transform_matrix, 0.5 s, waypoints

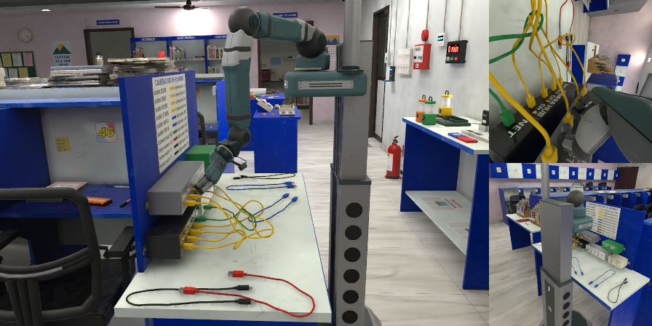R 443 388 154, 75 1 -66, -8 99 -7, 4, tips 20 33 107, 19 58 107, 7 45 63. Base. Camera 171 1575 546, 9 -97 -24, -100 -9 -3
matrix: -0.659 -0.078 0.748 0.443 -0.108 0.994 0.009 0.388 -0.744 -0.075 -0.664 0.154; gripper: 0.004; thumb: 0.020 0.033 0.107; index: 0.019 0.058 0.107; middle: 0.007 0.045 0.063
base: 0.000 0.000 0.000

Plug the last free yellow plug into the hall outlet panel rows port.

matrix: -0.658 -0.087 0.748 0.442 -0.113 0.993 0.015 0.390 -0.744 -0.075 -0.664 0.154; gripper: 0.000; thumb: 0.020 0.052 0.095; index: 0.023 0.040 0.095; middle: 0.007 0.045 0.062
base: 0.000 0.000 -0.001
